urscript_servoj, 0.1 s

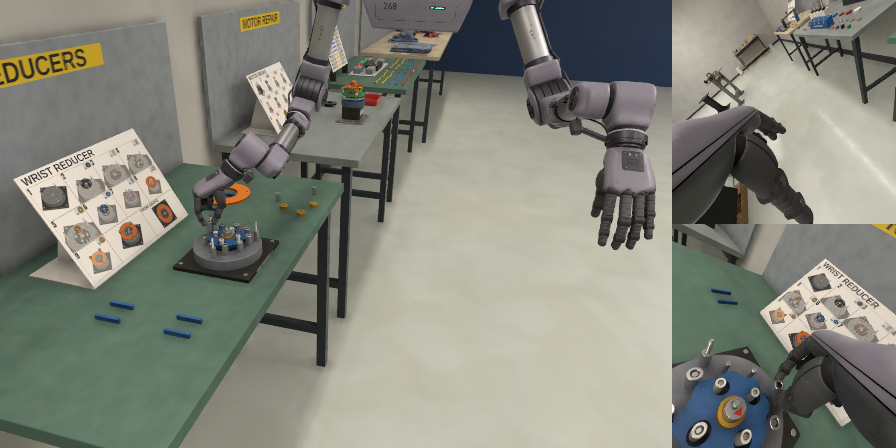R joints -2 11 72 -32 -53 79, 427 -459 94, 6 -7 -100, 49 -87 9, 2, tips 15 34 124, 21 58 126, 5 45 63, -12 42 56, -28 40 51. L joints 22 23 86 23 -72 -2, 593 425 300, 0 0 -100, -100 0 0, 96, tips 15 12 123, 26 -105 124, 5 -106 125, -16 -106 122, -40 -102 103. Torso joints 732. Base. Camera 1467 150 692, -86 -21 -46, -25 97 3
servoj([-0.0330, 0.1989, 1.2645, -0.5598, -0.9320, 1.3754]) # right
rq_move(249) # right
set_thumb([0.015, 0.034, 0.124]) # right
set_index([0.021, 0.058, 0.126]) # right
set_middle([0.005, 0.045, 0.063]) # right
set_ring([-0.012, 0.042, 0.056]) # right
set_little([-0.028, 0.040, 0.051]) # right
servoj([0.3905, 0.4010, 1.5045, 0.4084, -1.2545, -0.0272]) # left
rq_move(0) # left
set_thumb([0.015, 0.012, 0.123]) # left
set_index([0.026, -0.105, 0.124]) # left
set_middle([0.005, -0.106, 0.125]) # left
set_ring([-0.016, -0.106, 0.122]) # left
set_little([-0.040, -0.102, 0.103]) # left
set_torso([0.732])
set_base([0.000, 0.000, 0.0000])

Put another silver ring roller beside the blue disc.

servoj([-0.0271, 0.1897, 1.2209, -0.6157, -0.8986, 1.4207]) # right
rq_move(255) # right
set_thumb([0.018, 0.044, 0.121]) # right
set_index([0.020, 0.048, 0.122]) # right
set_little([-0.027, 0.040, 0.051]) # right
set_base([0.000, 0.000, 0.0001])
